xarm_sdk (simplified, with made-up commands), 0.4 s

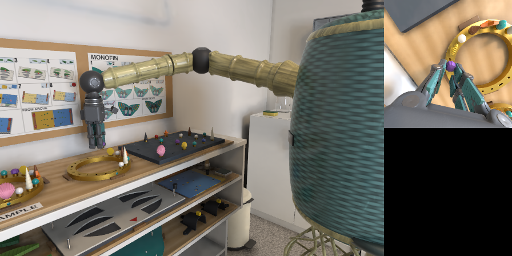R 874 -168 903, 0 0 -100, -28 96 0, 19. Base. Camera 332 661 1162, 19 -96 -21, -98 -20 0
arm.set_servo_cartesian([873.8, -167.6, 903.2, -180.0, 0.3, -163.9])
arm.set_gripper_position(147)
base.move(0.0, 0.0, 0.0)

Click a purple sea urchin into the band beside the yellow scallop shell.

arm.set_servo_cartesian([872.5, -167.8, 879.9, -180.0, 0.3, -163.9])
arm.set_gripper_position(1)
